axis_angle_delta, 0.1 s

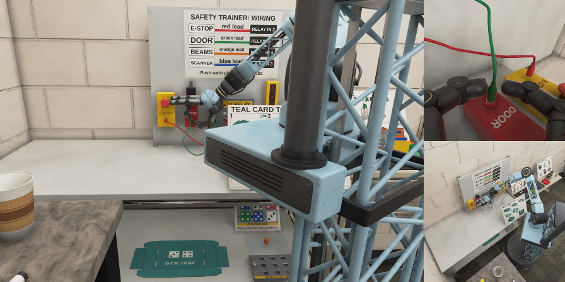R 781 -111 142, 48 53 -70, 32 64 70, 16, tips 0 -21 158, 30 124 157, 0 19 160, -30 124 157. Camera -358 591 474, 77 -56 -30, -58 -81 1

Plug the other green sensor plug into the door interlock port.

position: -1.3 0.3 1.8; rotation: -0.98 0.18 0.01 0.4; gripper: 1.5; thumb: 0.0 0.1 0.0; index: 0.0 0.1 -0.1; middle: 0.0 0.0 0.0; ring: 0.0 0.0 0.0
